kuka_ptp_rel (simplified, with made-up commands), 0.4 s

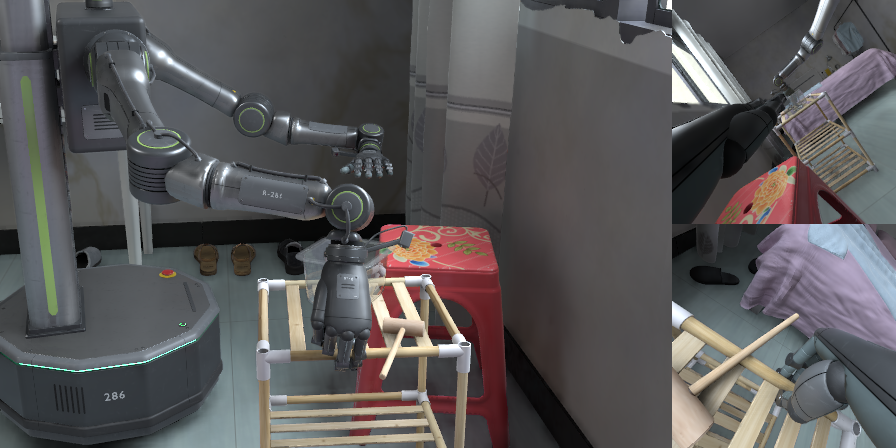R joints 0 78 61 57 -84 78, 359 -918 547, -2 28 -96, -26 -93 -26, 0, tips 17 49 146, 29 60 149, 6 56 147, -12 51 67, -26 50 61. L joints 58 -6 30 80 -89 -96, 657 -151 540, -20 -58 -79, 26 74 -62, 35, tips 66 -123 88, 32 -171 115, 6 -182 121, -21 -173 116, -48 -146 101. Torso joints 403. Camera -9 -1998 1205, 29 89 -35, 95 -30 1

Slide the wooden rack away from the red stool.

R: PTP_REL {A1 2.99, A2 -1.70, A3 -6.43, A4 -2.20, A5 1.87, A6 -4.89}
R: SET_thumb({thumb_x 0.2, thumb_y -3.7, thumb_z 2.3})
R: SET_index({index_x 0.5, index_y 2.2, index_z 0.9})
L: PTP_REL {A1 -0.02, A2 0.01, A3 0.05, A4 0.00, A5 -0.01, A6 0.03}
L: GRIP(35.7)
